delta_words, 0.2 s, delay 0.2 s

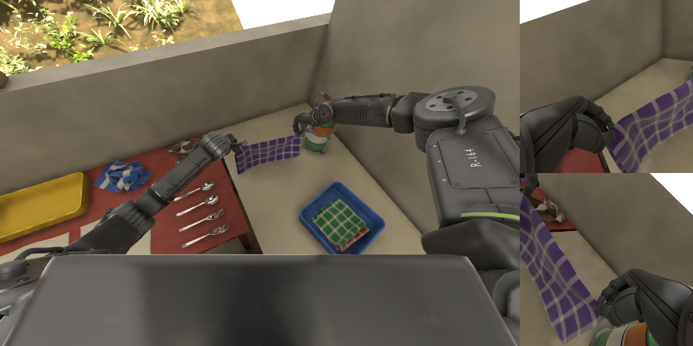R 168 561 524, 0 100 0, -56 0 83, 0, tips 14 37 102, 19 47 105, 5 44 104, -8 36 47, -18 35 43. L -92 562 430, 32 94 9, 28 0 -96, 0, tips 15 -37 102, 20 -48 105, 6 -47 104, -9 -36 47, -18 -35 43. Base. Head 0 60. Camera 1536, 0 87 50, 100 0 0

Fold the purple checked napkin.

R left 2 up 7 away 2 tipaway 0t500511495i499493497m499495498r500500500l500500500 L left 2 up 7 away 2 tipright 1t500490496i499508497m499506497r499501501l501500501 B500500500 E501500
